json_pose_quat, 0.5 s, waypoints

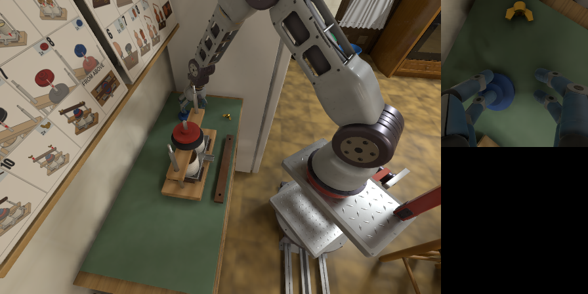R 482 -615 46, 14 -31 -94, -98 7 -17, 59, tips 18 -38 146, 18 37 146, -18 38 146, -18 -37 146. Base. Camera 742 97 688, -31 -53 -79, -86 51 0
{"arm": {"position": [0.482, -0.615, 0.046], "rotation": [0.053, 0.662, -0.729, 0.167], "gripper": 0.059, "thumb": [0.018, -0.038, 0.146], "index": [0.018, 0.037, 0.146], "middle": [-0.018, 0.038, 0.146], "ring": [-0.018, -0.037, 0.146]}, "base": [0.000, 0.000, 0.000]}

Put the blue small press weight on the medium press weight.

{"arm": {"position": [0.480, -0.614, 0.061], "rotation": [0.054, 0.663, -0.728, 0.165]}}
